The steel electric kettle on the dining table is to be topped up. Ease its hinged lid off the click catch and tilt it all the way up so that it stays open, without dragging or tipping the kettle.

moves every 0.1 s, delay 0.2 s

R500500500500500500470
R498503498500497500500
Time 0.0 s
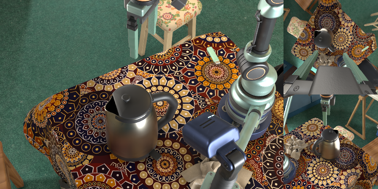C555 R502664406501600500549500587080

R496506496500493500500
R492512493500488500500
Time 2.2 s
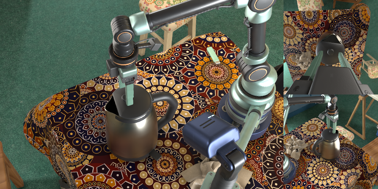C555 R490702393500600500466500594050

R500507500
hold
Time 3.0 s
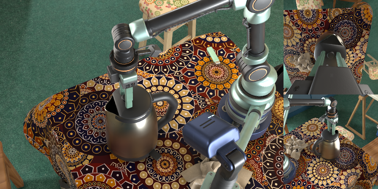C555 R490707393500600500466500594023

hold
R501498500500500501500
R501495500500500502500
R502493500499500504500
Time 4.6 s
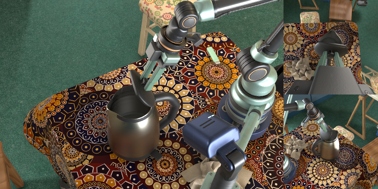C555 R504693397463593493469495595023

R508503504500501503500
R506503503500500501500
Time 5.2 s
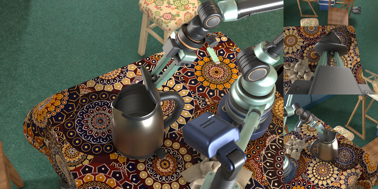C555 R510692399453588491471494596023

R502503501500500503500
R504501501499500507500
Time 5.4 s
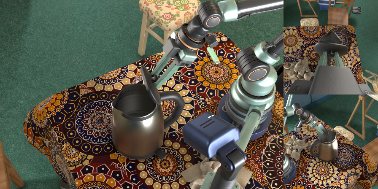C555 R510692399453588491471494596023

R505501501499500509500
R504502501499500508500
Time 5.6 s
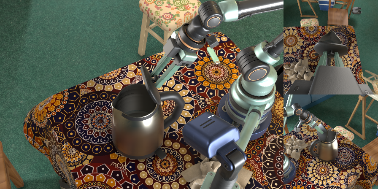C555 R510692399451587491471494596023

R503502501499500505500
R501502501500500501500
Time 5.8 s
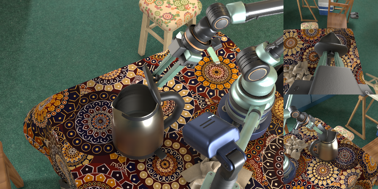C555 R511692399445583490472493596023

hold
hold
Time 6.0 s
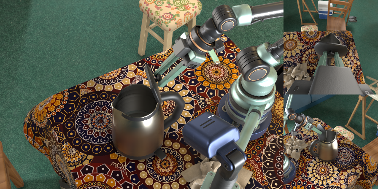C555 R512692399441580489472493596023

R502502501500500500508
R504503501500500501500
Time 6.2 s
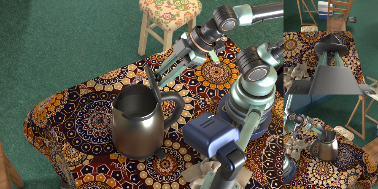C555 R512692399441580489472493596023

R505503501
R505503501
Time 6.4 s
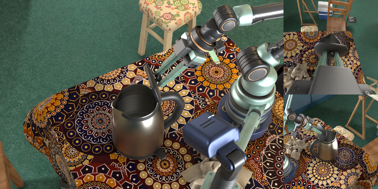C555 R512692399441580489472493596023

R505503501
R504503501
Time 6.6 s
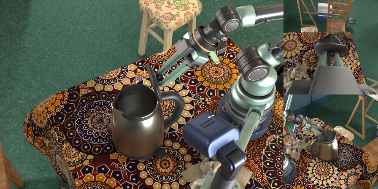C555 R513692399439579489473493596023

hold
hold
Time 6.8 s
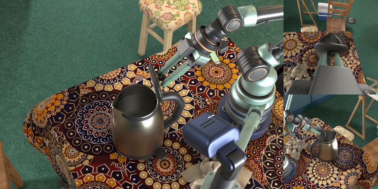C555 R514692400439579489473493596023

hold
hold
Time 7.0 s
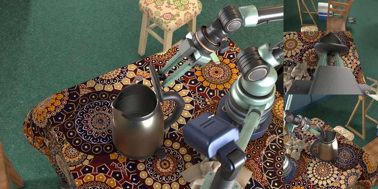C555 R515692400440579489473493596023

R500500500500500500500
hold
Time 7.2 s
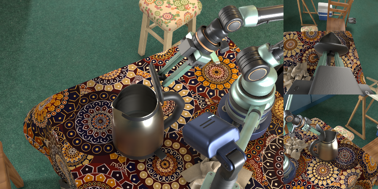C555 R515692400440579489473493596023

hold
hold
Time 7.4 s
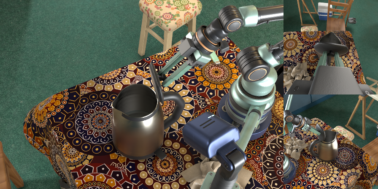C555 R515692400440579489473493596023

R500500500500500500527
hold
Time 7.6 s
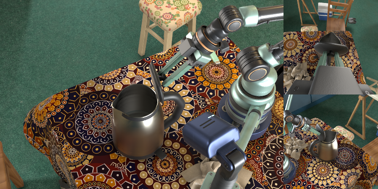C555 R515692400440579489473493596023

hold
hold
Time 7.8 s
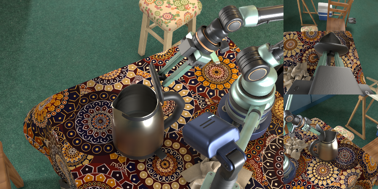C555 R515692400440579489473493596023

hold
hold
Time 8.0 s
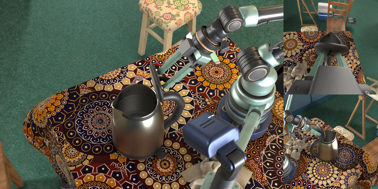C555 R515692400440579489473493596050

R501498500
R505494501500500499500
R509487501
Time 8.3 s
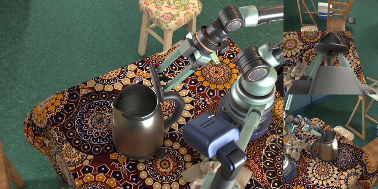C555 R515692400440579489473493596050

R512480502
R514475502
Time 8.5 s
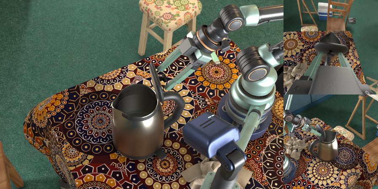C555 R516691400440579489473493596050

R514473503
R513475502
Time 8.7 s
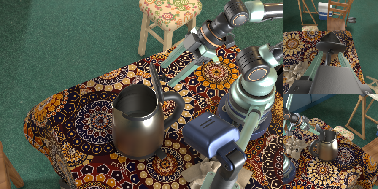C555 R518687400440579489473493596050

R510481502
R506488501
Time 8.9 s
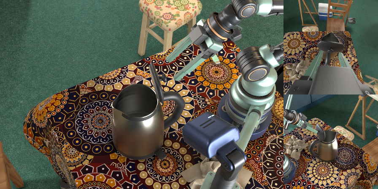C555 R521681401440579489473493596050

R503495500
hold
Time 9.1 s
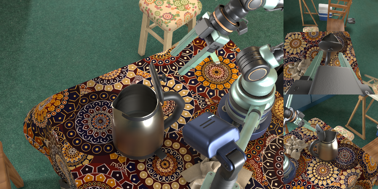C555 R524676401440579489473493596050

hold
hold
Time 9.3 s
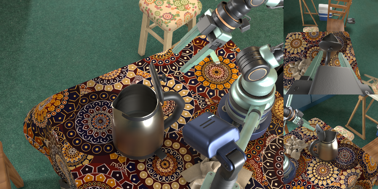C555 R524675402440579489473493596050

hold
hold
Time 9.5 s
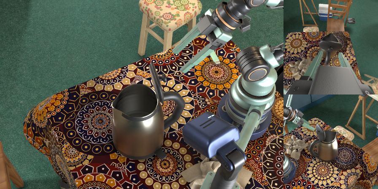C555 R525675401440579489473493596050

hold
hold
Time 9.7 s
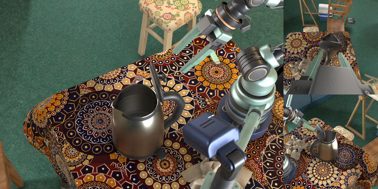C555 R525675401440579489473493596050

hold
hold
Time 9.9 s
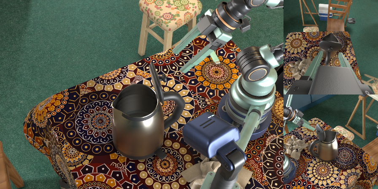C555 R524675401440579489473493596050

hold
hold
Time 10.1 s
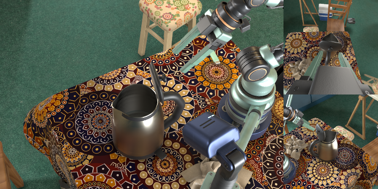C555 R524675401440579489473493596050

done
